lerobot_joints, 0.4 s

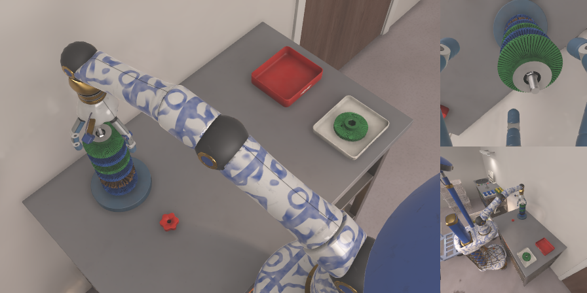R joints -11 55 2 38 -1 86 0, 675 123 285, 2 0 -100, 98 20 2, 127, tips 0 -72 146, 62 36 147, -62 36 147. Torso joints 592. Base. Camera 1 375 1232, 41 -36 -84, -70 -71 -3
{"j1.pos": -10.7, "j2.pos": 55.1, "j3.pos": 1.7, "j4.pos": 37.6, "j5.pos": -1.4, "j6.pos": 86.1, "j7.pos": 0.1, "grip.pos": 89, "thumb_x.pos": 0.0, "thumb_y.pos": -72.0, "thumb_z.pos": 146.4, "index_x.pos": 61.9, "index_y.pos": 35.6, "index_z.pos": 146.7, "middle_x.pos": -61.9, "middle_y.pos": 35.6, "middle_z.pos": 147.0, "t1.pos": 591.8, "forward.pos": 0.0, "left.pos": 0.0, "turn_left.pos": 0.0}

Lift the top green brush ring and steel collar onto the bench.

{"j1.pos": -10.7, "j2.pos": 54.8, "j3.pos": 1.7, "j4.pos": 42.3, "j5.pos": -1.5, "j6.pos": 81.6, "j7.pos": 0.1, "grip.pos": 80, "thumb_x.pos": 0.0, "thumb_y.pos": -64.0, "thumb_z.pos": 148.4, "index_x.pos": 51.9, "index_y.pos": 29.8, "index_z.pos": 148.5, "middle_x.pos": -52.9, "middle_y.pos": 30.1, "middle_z.pos": 148.8, "t1.pos": 591.8, "forward.pos": -0.1, "left.pos": 0.0, "turn_left.pos": 0.0}
